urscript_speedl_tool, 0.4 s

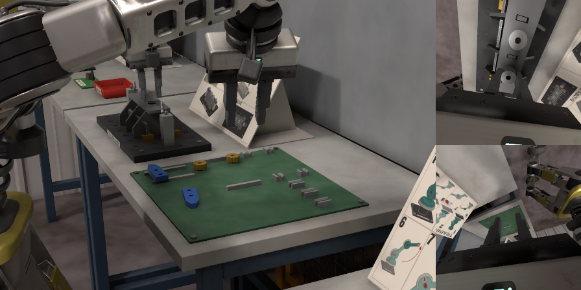R 27 266 925, -7 92 40, -99 -1 -16, 30. L -190 450 1793, 0 100 0, 92 0 38, 28. Base. Camera 1395, -1 32 95, 100 4 0

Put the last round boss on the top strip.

speedl(in_tool([0.000, 0.000, 0.000, 0.00, 0.00, 0.00]), a=5) # right
rq_move(186) # right
speedl(in_tool([0.000, 0.000, 0.022, 0.00, 0.00, 0.00]), a=5) # left
rq_move(255) # left
set_base([0.000, 0.000, 0.000])
